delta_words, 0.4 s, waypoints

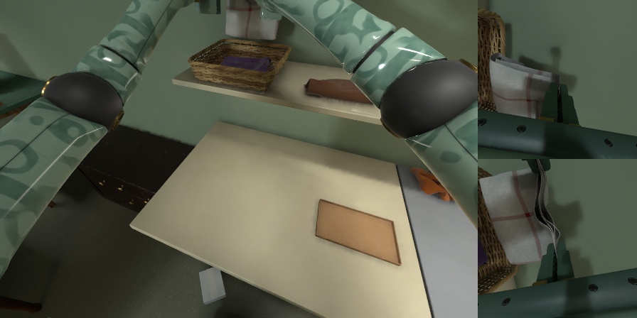R 81 40 630, 7 12 99, 5 -99 12, 3. L -33 37 675, 42 12 90, 5 -99 11, 3. Base. Head 6 46. Camera 1406, 0 72 70, 100 0 0

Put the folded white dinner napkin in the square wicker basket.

R right 4 down 63 away 14 tipaway 2 cw 4 tipright 1 close 3 L right 8 down 63 away 22 tipaway 2 cw 4 tipright 1 open 2 B500500500
